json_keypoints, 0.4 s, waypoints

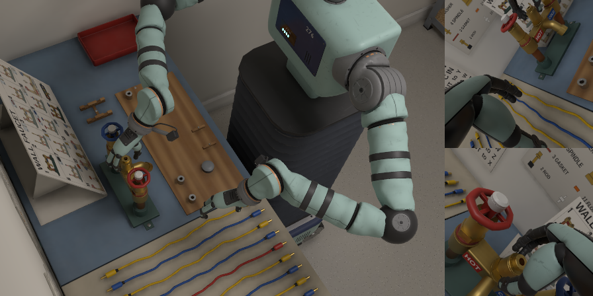R 562 10 163, 0 0 -100, 99 11 0, 41, tips 12 13 104, 20 66 105, 5 66 105. L 412 239 153, 0 0 -100, -94 33 0, 71, tips 13 2 105, 20 -81 105, 5 -81 105. Base. Camera 813 695 1458, -32 -40 -86, -86 50 9
{"right": {"points": [561.8, 9.4, 283.1, 531.8, 6.7, 163.1, 592.2, 13.2, 163.2], "thumb": [12.3, 12.5, 104.2], "index": [20.2, 65.9, 105.1], "middle": [5.2, 66.0, 105.1]}, "left": {"points": [412.2, 239.2, 273.1, 369.0, 254.0, 153.2, 454.3, 223.7, 152.9], "thumb": [13.0, 2.1, 104.9], "index": [20.4, -80.8, 105.4], "middle": [5.5, -81.2, 105.2]}, "base": [0.0, 0.0, 0.000]}

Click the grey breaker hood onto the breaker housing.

{"right": {"points": [508.3, 18.7, 318.4, 475.7, 10.8, 198.3, 541.8, 27.4, 198.6], "thumb": [12.3, 8.5, 104.1], "index": [20.2, 69.9, 105.1], "middle": [5.2, 70.1, 105.1]}, "left": {"points": [412.4, 239.1, 273.2, 369.0, 254.1, 153.3, 454.9, 223.6, 153.1], "index": [20.4, -80.9, 105.4], "middle": [5.4, -80.6, 105.1]}, "base": [0.3, -0.1, 0.000]}
